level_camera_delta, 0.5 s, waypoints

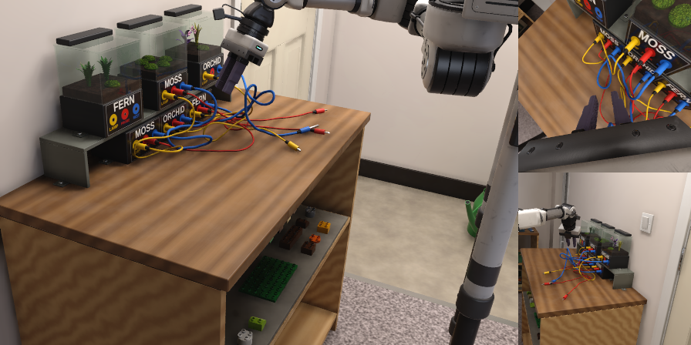R -59 375 1196, -41 88 -24, -51 0 86, 25. Camera 525, 2 44 90, 100 -5 0

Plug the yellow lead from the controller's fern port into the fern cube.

R557518499501418498500
